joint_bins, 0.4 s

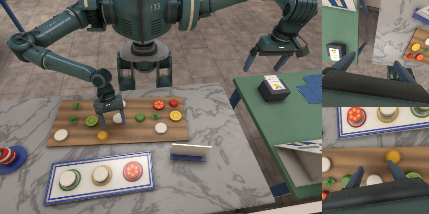R joints 87 43 -101 114 -122 67 68, 484 -133 925, 42 9 -90, 20 -98 0, 70. L joints -18 114 29 94 114 -97 15, 400 448 1149, 0 0 -100, 0 -100 0, 110. Torso joints 416. Base. Camera 870 27 1585, -57 6 -82, 6 100 3

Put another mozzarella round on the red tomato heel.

119 130 117 152 105 130 151 162 128 128 128 128 128 128 128 255 129 128 128 128
